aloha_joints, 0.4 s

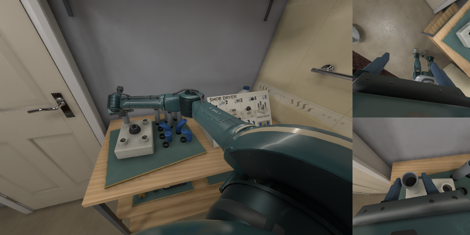R joints 83 25 -89 68 37 -67 -105, 718 -202 186, 72 -26 -64, -33 -94 0, 53. L joints -22 143 40 73 136 -106 19, 435 323 496, 0 0 -100, 0 -100 0, 110. Torso joints 465. Base. Head -41 36. Camera 96 -58 547, 61 -53 -58, -66 -75 0
[-0.393, 2.499, 0.697, 1.280, 2.370, -1.846, 0.340, 1.00, 1.446, 0.432, -1.547, 1.189, 0.643, -1.169, -1.837, 0.48, 0.465, 0.000, 0.000, 0.000, -0.716, 0.622]

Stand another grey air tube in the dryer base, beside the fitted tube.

[-0.392, 2.498, 0.697, 1.281, 2.370, -1.845, 0.341, 1.00, 1.480, 0.541, -1.531, 1.451, 0.647, -1.316, -1.772, 0.48, 0.465, 0.000, 0.000, 0.000, -0.715, 0.622]
